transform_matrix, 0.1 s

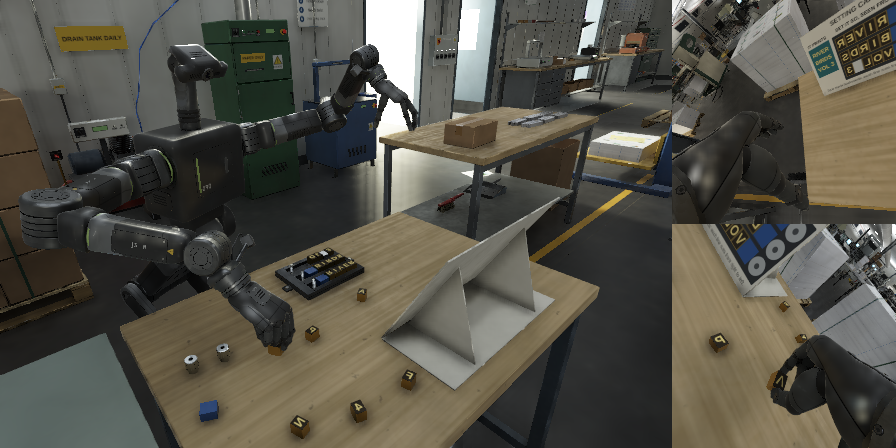R 575 -383 78, 1 0 -100, 99 17 0, 11, tips 15 28 124, 15 64 125, 7 44 65, -9 41 58, -21 41 52. L 540 337 357, 0 0 -100, -100 1 0, 96, tips 15 12 123, 21 -106 124, 4 -106 125, -13 -107 122, -28 -104 102. Base. Camera 980 -852 612, -44 79 -42, 88 47 -4
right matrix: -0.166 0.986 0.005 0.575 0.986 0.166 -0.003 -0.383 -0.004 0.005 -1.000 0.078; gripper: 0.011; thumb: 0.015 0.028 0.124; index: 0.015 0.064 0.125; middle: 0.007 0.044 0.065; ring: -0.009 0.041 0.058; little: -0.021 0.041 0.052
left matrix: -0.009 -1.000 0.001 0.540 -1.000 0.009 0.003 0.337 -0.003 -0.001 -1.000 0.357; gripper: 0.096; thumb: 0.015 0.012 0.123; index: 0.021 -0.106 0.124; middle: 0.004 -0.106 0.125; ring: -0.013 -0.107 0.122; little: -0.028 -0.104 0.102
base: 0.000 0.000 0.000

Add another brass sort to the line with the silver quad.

right matrix: -0.485 0.874 0.000 0.553 0.874 0.485 0.006 -0.335 0.005 0.003 -1.000 0.088; gripper: 0.000; thumb: 0.016 0.043 0.120; index: 0.017 0.050 0.122; middle: 0.007 0.045 0.063; ring: -0.011 0.041 0.057
left matrix: -0.009 -1.000 0.002 0.539 -1.000 0.009 0.002 0.338 -0.002 -0.002 -1.000 0.357
